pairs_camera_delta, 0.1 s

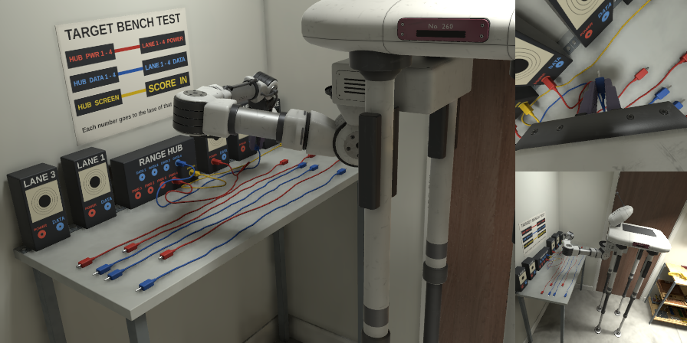R -5 -81 1705, -9 70 71, 94 -17 29, 15. Base. Camera 1450, -7 -93 -35

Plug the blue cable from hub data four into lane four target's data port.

position x=-20 y=+11 z=-7 rotation rx=-1.2 ry=-9.4 rz=-3.6 grip=-15
